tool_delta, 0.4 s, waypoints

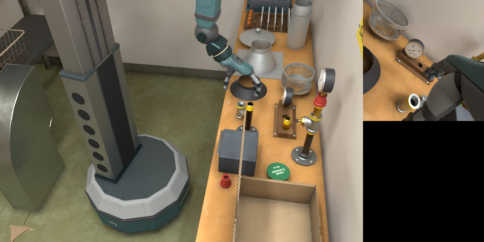R 164 754 925, 2 100 -7, 93 -4 -37, 94, tips 15 -7 124, 21 102 125, 4 103 125. Base. Camera 862, -4 70 72, 100 5 0

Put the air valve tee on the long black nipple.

R519476499474450439461t500519500i500479500m500479500
